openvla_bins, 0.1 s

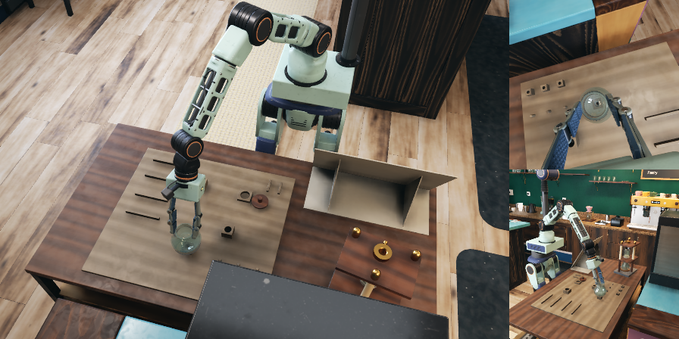R -208 175 1299, -11 86 49, -97 -21 15, 55. Base. Camera 2060, 1 -63 -78

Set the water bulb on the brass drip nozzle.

128 126 126 128 128 128 84 128 128 128
